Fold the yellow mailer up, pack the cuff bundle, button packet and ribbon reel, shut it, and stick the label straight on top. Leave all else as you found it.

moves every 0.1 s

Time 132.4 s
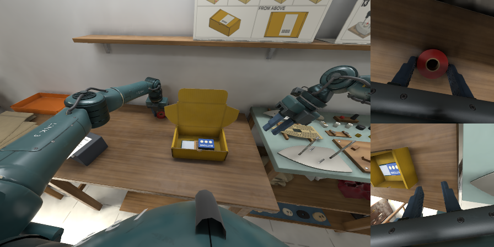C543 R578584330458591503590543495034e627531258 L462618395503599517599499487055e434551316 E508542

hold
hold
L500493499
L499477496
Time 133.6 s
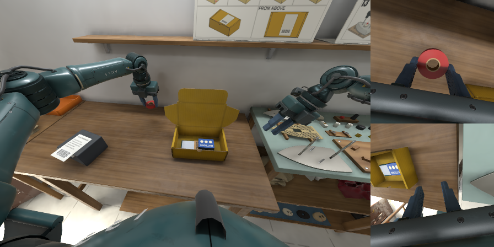C543 R578584330458590503590543495034e627531258 L453591379502598518599500488053e408536308 E508542

L497500447499499500500
L502500446
L506501447499499500500
L513501450e487496489
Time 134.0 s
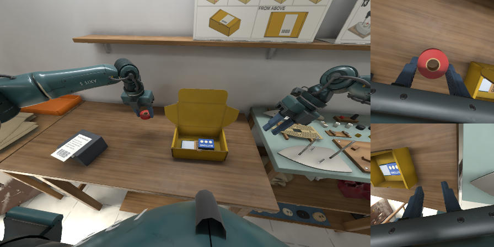C543 R578584330458590503590543495034e627531258 L453591357502598518599500490053e394535299 E508542

L525501456499499500500e498496498
L538501468499498500500e514497511
L548502480e528497521
L553502489e537497525
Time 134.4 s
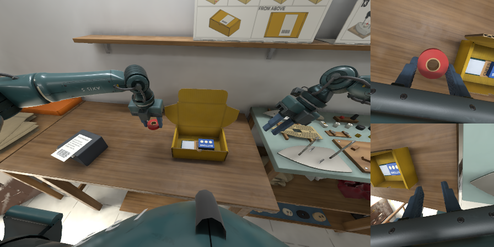C543 R578584330458591503590542495034e627531258 L468591343501598518600500492053e399534303 E508542

L554501493500499499500e542495524
L554501494500499499500
L553501494500499499500
L554501494
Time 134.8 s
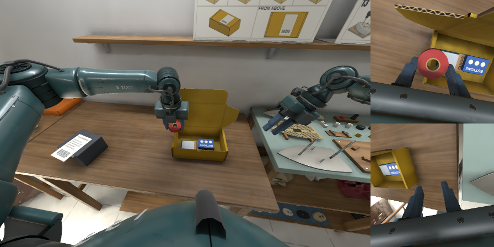C543 R578584330458591503590542495034e627531258 L490591340501598517600500493053e417532312 E508542

L546501495500499500500
L525500497
L507500499
hold
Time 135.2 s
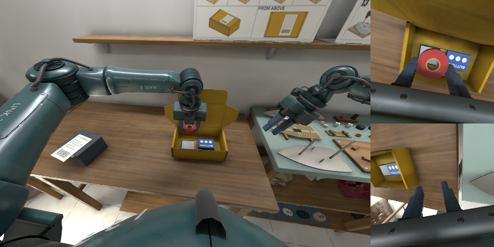C543 R578584330458591503590542495034e627531258 L503592339501598517600500494053e429532315 E508542

hold
L500517500
L500535500
L499544500
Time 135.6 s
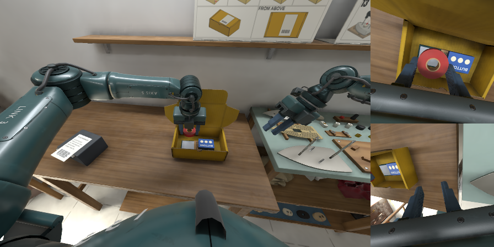C543 R578584330458591503590542495034e627531258 L503599339501599517600500494053e429536316 E508542

L500541499
L500532499
L500522500500500499514
L500512500
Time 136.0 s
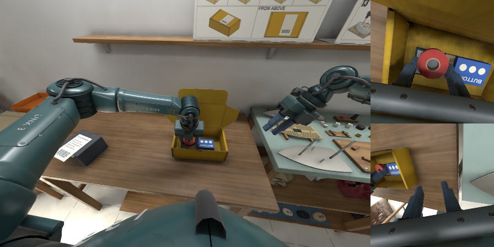C543 R578584330458591503590542495034e627531258 L503613339501599517600500494056e430543316 E508542

L500505500
hold
L500498500
L500484500
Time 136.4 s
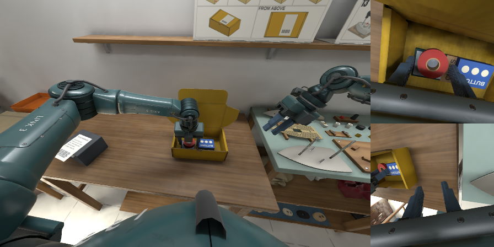C543 R578584330458591503590543495034e627531258 L503614339502598517600499494067e430544316 E508542

L500468500
L500457500
L497456500
L487459501499501498500
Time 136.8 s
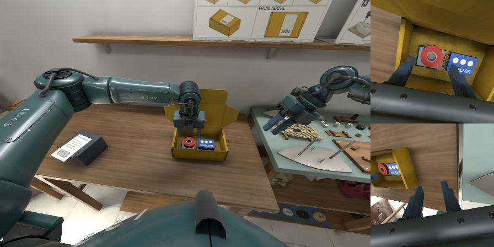C543 R578584330458590503590543495034e627531258 L502598339502598517600499494067e428536316 E508542

L474466500497501494500
L460478500495501491500
L451490500494501489500e442504476
L447495500494501488500e440507469
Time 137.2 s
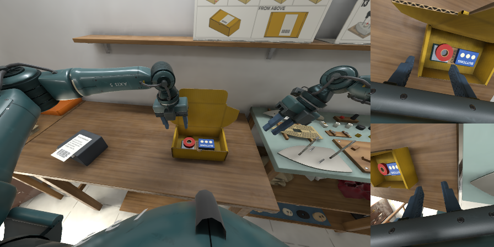C543 R578584330458590503590543495034e627531258 L487588338514598511599487493067e408534308 E508542

L447495499494501488500
L447495499494501488500
L446496499494501488500
L446496500494501488500
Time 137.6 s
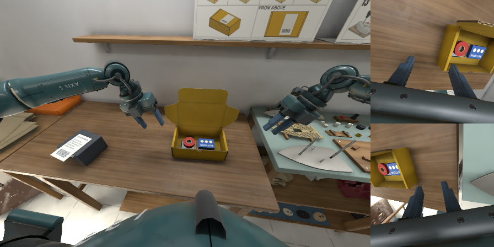C543 R578584330458590503590543495034e627531258 L464585338532595503595468493067e386539292 E508542

L451496500494501489500
L468497500496500493500
hold
L500500500
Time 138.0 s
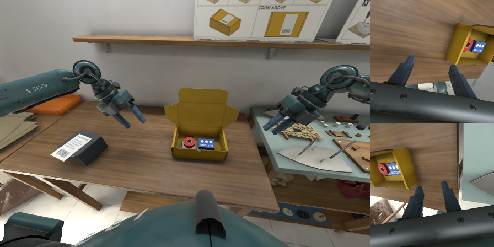C543 R578584330458591503590543495034e627531258 L451584337543590498590457495067e379541282 E508542

hold
L500500500
hold
R500489500 L502499502497496499476
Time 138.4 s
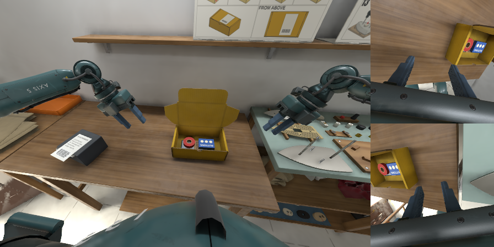C543 R578584330458591503590542495034e627531258 L451584337542591497590458496067e379541282 E508542

R500469500 L505496506490489497500
R499454501500501499500 L506495509486484495500
R497450502500503499500e495481503 L507494510484482494500e508497510
R490455506498508498540e491478508 L507494510484482495500
